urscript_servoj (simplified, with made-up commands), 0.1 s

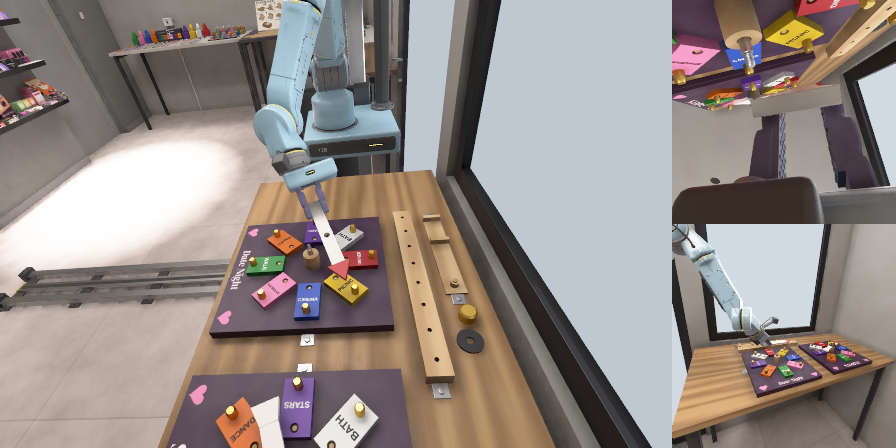R joints -5 44 -24 109 100 46 48, 666 -47 106, 66 28 -70, -26 96 13, 22. Torso joints 511. Base. Camera 1169 35 471, -78 -6 -62, 1 99 -10
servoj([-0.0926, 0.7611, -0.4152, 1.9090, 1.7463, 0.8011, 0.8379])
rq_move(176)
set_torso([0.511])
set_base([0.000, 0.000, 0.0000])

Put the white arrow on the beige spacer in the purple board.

servoj([-0.0510, 0.7994, -0.4622, 1.9681, 1.8490, 0.9992, 0.4594])
rq_move(211)
set_torso([0.510])
